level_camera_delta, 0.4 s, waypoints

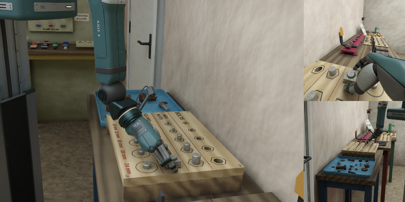R 66 397 697, 62 77 12, 18 0 -98, 32, tips 16 15 124, 15 80 125, 6 43 74. Base. Camera 486, 1 32 95, 100 -5 0

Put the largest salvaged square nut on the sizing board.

R500482504500499500487t500505500i501493500m500500498 B500500500
